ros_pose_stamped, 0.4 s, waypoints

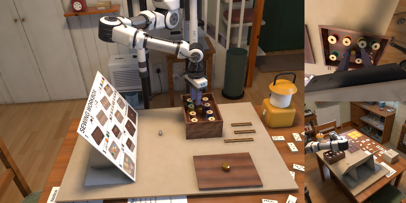R 597 97 151, 0 0 -100, -93 -38 0, 34. Base. Camera 1531 -43 789, -83 -5 -56, 1 100 -9
pose: {position: {x: 0.5971, y: 0.0968, z: 0.1507}, orientation: {x: -0.830, y: 0.557, z: 0.000, w: 0.001}}
gripper: {position: 0.0343}
base: {forward: 0.0000, left: 0.0000, turn_left: 0.000}

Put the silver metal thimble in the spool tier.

pose: {position: {x: 0.6494, y: -0.0311, z: 0.1319}, orientation: {x: -0.830, y: 0.557, z: -0.001, w: 0.000}}
